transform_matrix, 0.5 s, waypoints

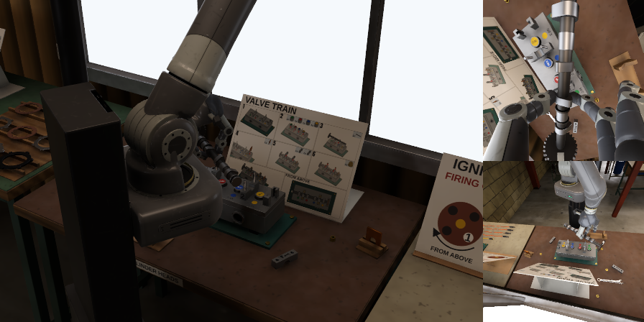R 322 328 228, 15 -1 -99, -99 5 -15, 21, tips 0 -24 175, 30 107 171, 0 20 178, -30 94 176. Base. Camera -316 -1042 1078, 41 76 -51, 88 -47 0
matrix: -0.051 -0.988 0.149 0.322 -0.999 0.050 -0.009 0.328 0.001 -0.149 -0.989 0.228; gripper: 0.021; thumb: 0.000 -0.024 0.175; index: 0.030 0.107 0.171; middle: 0.000 0.020 0.178; ring: -0.030 0.094 0.176
base: 0.000 0.000 0.000

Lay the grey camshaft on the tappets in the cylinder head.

matrix: 0.506 -0.848 0.162 0.358 -0.863 -0.497 0.093 0.330 0.002 -0.186 -0.982 0.200; gripper: 0.006; thumb: 0.000 0.008 0.160; index: 0.030 0.108 0.171; middle: 0.000 -0.030 0.146
